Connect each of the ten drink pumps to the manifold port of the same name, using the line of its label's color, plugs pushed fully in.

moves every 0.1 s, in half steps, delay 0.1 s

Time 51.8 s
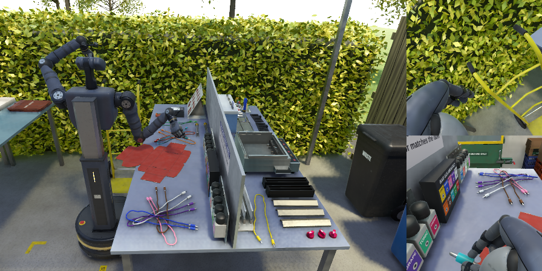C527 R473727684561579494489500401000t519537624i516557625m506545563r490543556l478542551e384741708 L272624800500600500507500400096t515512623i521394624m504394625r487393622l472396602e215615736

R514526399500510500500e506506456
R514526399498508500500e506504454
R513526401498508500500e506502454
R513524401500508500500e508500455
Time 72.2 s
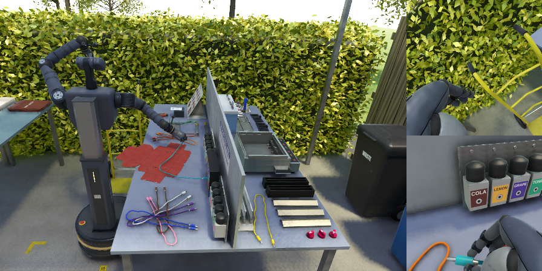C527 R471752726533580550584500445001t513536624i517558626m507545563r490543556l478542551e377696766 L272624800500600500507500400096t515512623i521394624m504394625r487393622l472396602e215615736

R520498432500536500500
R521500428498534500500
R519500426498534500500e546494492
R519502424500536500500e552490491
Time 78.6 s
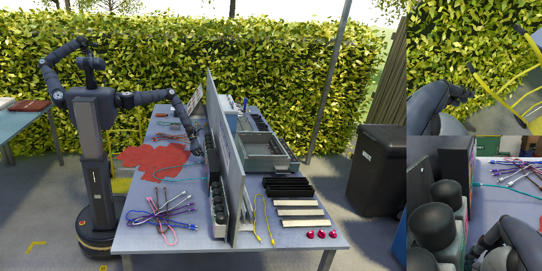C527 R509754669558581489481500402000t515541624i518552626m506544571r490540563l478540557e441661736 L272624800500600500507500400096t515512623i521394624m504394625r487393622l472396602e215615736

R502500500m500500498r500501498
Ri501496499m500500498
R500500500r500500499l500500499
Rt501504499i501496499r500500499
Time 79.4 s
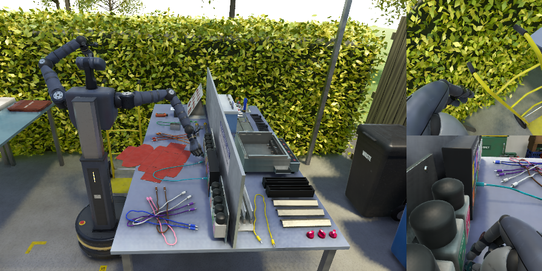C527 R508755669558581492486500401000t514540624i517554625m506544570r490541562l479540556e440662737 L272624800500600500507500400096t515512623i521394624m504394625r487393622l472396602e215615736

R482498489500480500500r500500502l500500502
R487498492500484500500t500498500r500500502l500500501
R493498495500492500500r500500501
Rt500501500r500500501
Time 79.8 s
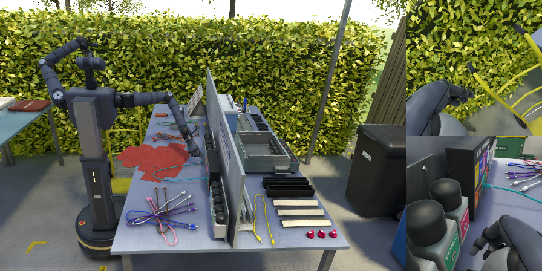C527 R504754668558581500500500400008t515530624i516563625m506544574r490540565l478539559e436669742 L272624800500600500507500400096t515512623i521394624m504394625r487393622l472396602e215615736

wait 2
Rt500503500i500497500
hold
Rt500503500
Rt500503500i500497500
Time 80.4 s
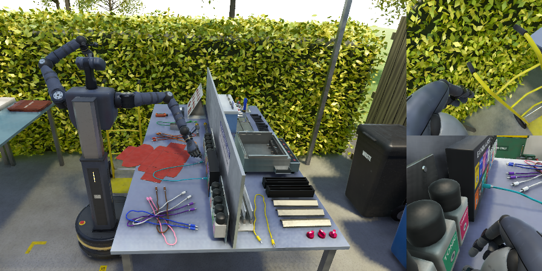C527 R504754667558581501501500400004t515533624i516561625m506544574r490540566l478539560e436670743 L272624800500600500507500400096t515512623i521394624m504394625r487393622l472396602e215615736

hold
Rt500503500i500497500
R500500500t500503500i501497500
Ri501497500
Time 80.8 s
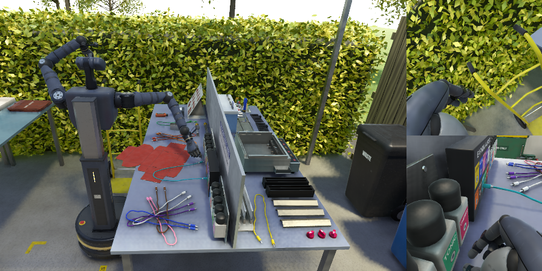C527 R504754667558581501501500400000t515536624i516558626m506544574r490540566l478539560e436670743 L272624800500600500507500400096t515512623i521394624m504394625r487393622l472396602e215615736

Rt500503500i501497500
Rt500503500i500497500
Rt500503500i500496500
Rt500503501i500496500
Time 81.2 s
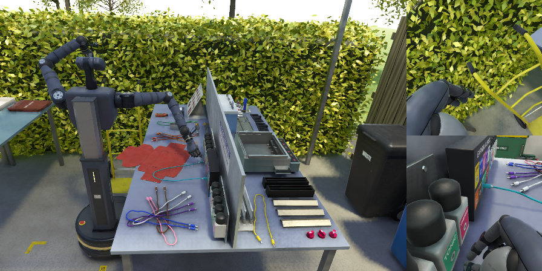C527 R504754667558581501501500400000t515539624i517555626m506544574r490540566l478539560e436670743 L272624800500600500507500400096t515512623i521394624m504394625r487393622l472396602e215615736

Rt499503501
Rt500504499i501495498
R502500500500502500500t501516494i503482493m500500498r500501498l501501498
R504498503500510500500t502518492i503480492m500500497r500500497
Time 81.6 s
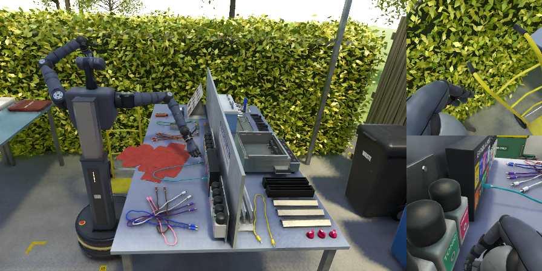C527 R504754667558581501501500400000t515541625i517552626m506544574r490540566l478539560e436670743 L272624800500600500507500400096t515512623i521394624m504394625r487393622l472396602e215615736

R510498504500516500500t501510496i501489496m500500497r500500497l501501497
R515500505500522500500t501503498i500496498m500500497r500500497
R515502505500522500500t500501499i499501500m500500497r500500497l500500498
R514502502500518500500i500503501m500500499r500501499l500500499
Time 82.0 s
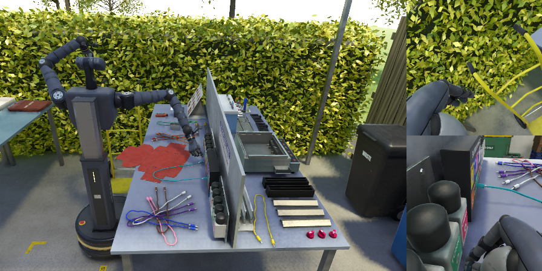C527 R506754668558581494490500401000t514539625i517549625m506544571r490540563l479540557e439664739 L272624800500600500507500400096t515512623i521394624m504394625r487393622l472396602e215615736

R512502502500510500500t500505499i500502500m500500501r500500501l500500501
R510502504500504500500t501506499i501500500m500500502r500500502
R508500503t501507498i501498499
Rt501504499i500501500
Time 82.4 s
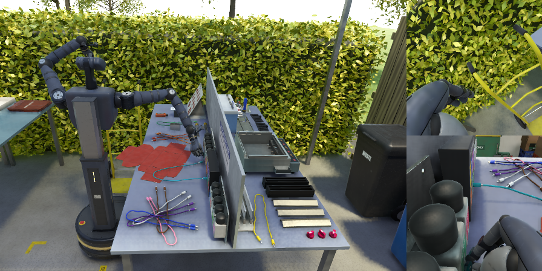C527 R509754668557581489481500402000t514540625i518550625m506544571r490540563l479540557e442661735 L272624800500600500507500400096t515512623i521394624m504394625r487393622l472396602e215615736

Rt501503499m500500501r500500501l500499501
Rt501502499i499502500m500500502
Ri500502500r500500502l500499501
Rt502503499i500501500l500500501
Rt501504499
R496500499500494500500t502504499i500500499r500500499
R490498496500484500500m500500499l500500499
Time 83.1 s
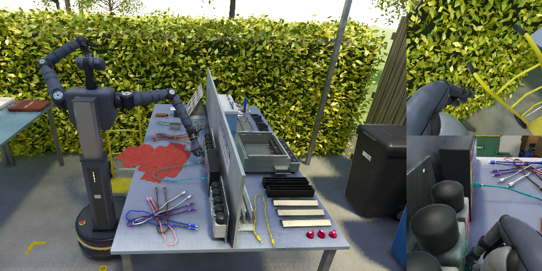C527 R509754669557581489481500402000t513540624i518550625m506544573r490540565l479539559e442661735 L272624800500600500507500400096t515512623i521394624m504394625r487393622l472396602e215615736

R489498494500484500500t501504499i500501500
hold
R502500500500500500500t501504499
R510500502500504500500
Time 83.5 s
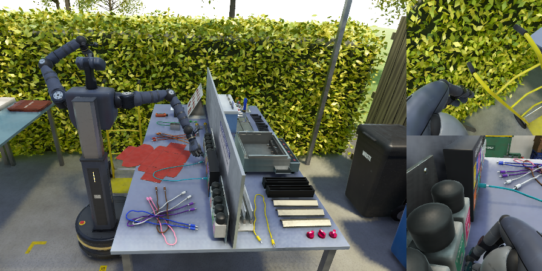C527 R508754668558581494490500401000t514539624i518550625m506544572r490540564l478539558e440663738 L272624800500600500507500400096t515512623i521394624m504394625r487393622l472396602e215615736

R510500502i500502500m500500501
R506500501t501504499
Rt501503499l501500501
hold
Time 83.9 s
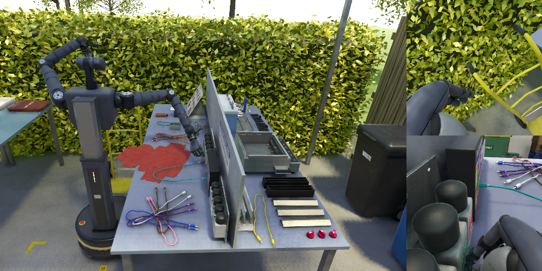C527 R509754668558581493488500401000t513539624i518550625m506544573r491540564l478539558e441662736 L272624800500600500507500400096t515512623i521394624m504394625r487393622l472396602e215615736

hold
hold
Rt501504499
R500500498500498500500t501503499i500502500
R499500496500490500500t501498499i499507501r500500501
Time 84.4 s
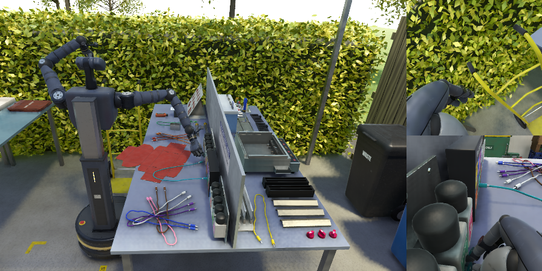C527 R509754668558581493488500401000t513539624i518550625m506544573r491540564l479539559e441663736 L272624800500600500507500400096t515512623i521394624m504394625r487393622l472396602e215615736

R499498494500482500500t501490500i499515502m500500501r500500502l500500501
R497498493500480500500t501488500i499518501
R497498493500484500500i498516500m500500501
R498498498500490500500
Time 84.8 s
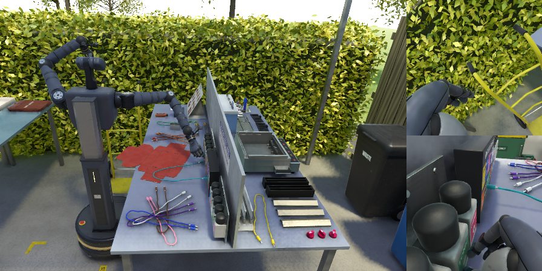C527 R509754667558581500501500400008t514530624i517562628m506544574r491540566l479539559e439667739 L272624800500600500507500400096t515512623i521394624m504394625r487393622l472396602e215615736

Rt500499500i499503499
Ri499500500
Rt500501500
R494500499
R478500498
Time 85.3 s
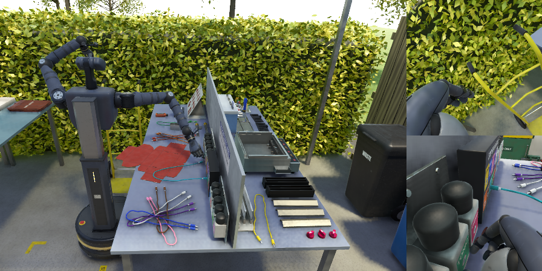C527 R509754667558581502504500400013t514527624i515567626m506544574r491540566l479539559e438669740 L272624800500600500507500400096t515512623i521394624m504394625r487393622l472396602e215615736

R465502500500498498500
R459506503501492496500
R461510503501488496500
R467512502501486496500
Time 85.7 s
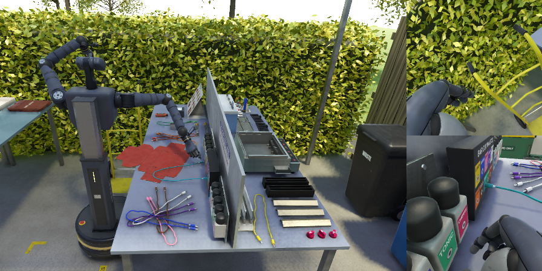C527 R501755668560580505508500400013t515528624i515567626m506544574r491540566l479539559e433675745 L272624800500600500507500400096t515512623i521394624m504394625r487393622l472396602e215615736

R475512502501488496500
R488506500t501501500
R496502499500498498500
R500500500
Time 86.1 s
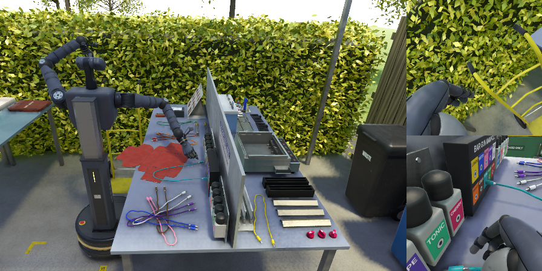C527 R497756668561579509514500401012t515528624i515567626m506544574r491540566l479539559e426685749 L272624800500600500507500400096t515512623i521394624m504394625r487393622l472396602e215615736

hold
hold
Re498504500
Re487520504
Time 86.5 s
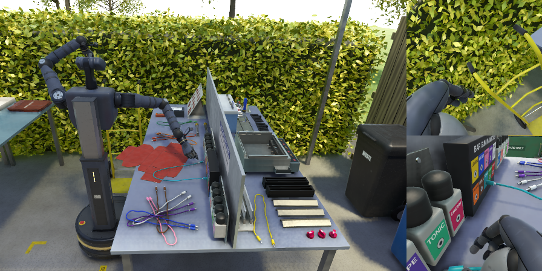C527 R497757668561578509515500401012t515529624i515567626m506544574r491540566l479539559e425686749 L272624800500600500507500400096t515512623i521394624m504394625r487393622l472396602e215615736

Re475538506
Re467550502
Re462556499
Re458562495
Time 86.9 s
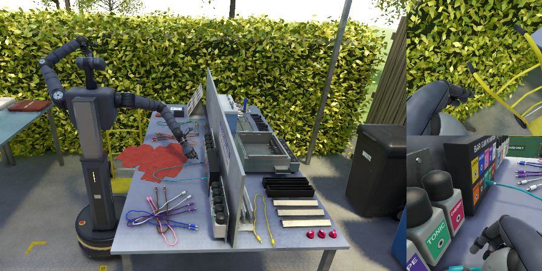C527 R497756668561578509515500401012t515529624i515567626m506544574r491540566l479539559e420693750 L272624800500600500507500400096t515512623i521394624m504394625r487393622l472396602e215615736

Re455566488
Re454568482
Re452570473
Re450574463
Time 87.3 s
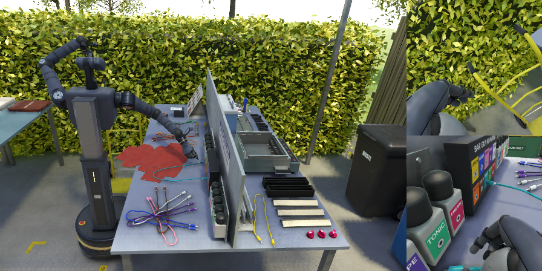C527 R497757668561579509515500401012t515529624i515567626m506544574r491540566l479539559e411708747 L272624800500600500507500400096t515512623i521394624m504394625r487393622l472396602e215615736

Re449574453
Re451570443
R502498500e454566435
Re456564425
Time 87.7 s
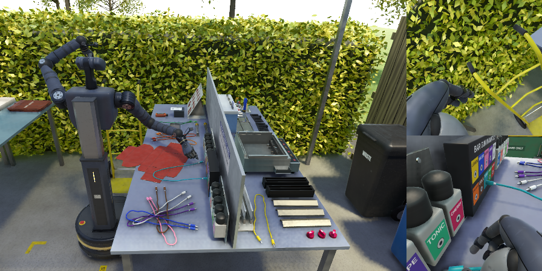C527 R497756668561579509515500401012t515529624i515567626m506544574r491540566l479539559e400724737 L272624800500600500507500400096t515512623i521394624m504394625r487393622l472396602e215615736

R500500500e460558418
Re463550410
Re468542403
Re476532402
